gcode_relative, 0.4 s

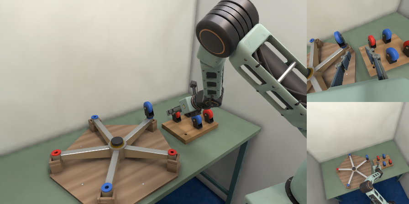R 621 106 167, 77 13 -62, 17 -99 0, 57. Base. Camera -143 488 647, 84 -29 -46, -32 -95 1

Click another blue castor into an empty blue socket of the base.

G91 G1 X-25.9 Y-83.1 Z-29.2 A0.2 B-2.1 C2.3 S57.4
